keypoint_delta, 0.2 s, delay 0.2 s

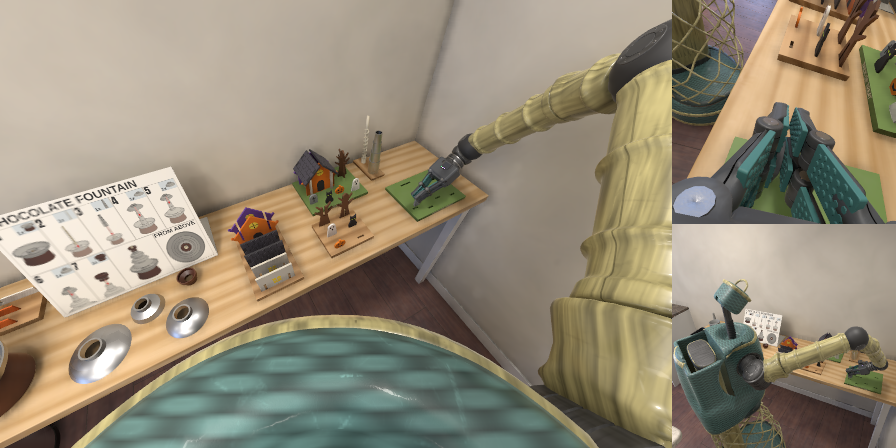R 294 611 620, -69 60 -39, -49 0 87, 5. Base. Head -1 51. Camera 696, 0 78 63, 100 0 0

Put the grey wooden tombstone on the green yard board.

R500511500497500505502500496 B500500500
